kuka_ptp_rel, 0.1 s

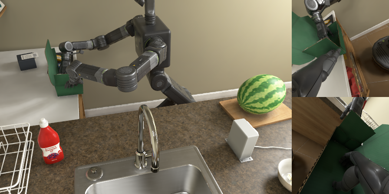R joints 59 22 -49 76 76 -76 -42, 542 -56 857, 1 0 -100, 18 98 0, 61, tips 14 8 124, 21 86 125, 3 83 125, -12 85 122, -27 87 109. L joints 94 52 -96 97 104 -61 -33, 478 204 911, -5 16 -99, -29 94 17, 30, tips 56 -104 75, 27 -144 96, 4 -153 103, -18 -145 97, -40 -123 85. Torso joints 271. Base. Camera 397 1416 1740, -20 -78 -59, -97 24 2

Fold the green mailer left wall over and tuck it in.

R: GRIP(58.7)
L: PTP_REL {A1 0.05, A2 -0.07, A3 0.16, A4 -0.25, A5 0.27, A6 -0.42, A7 -0.35}
L: GRIP(30.6)
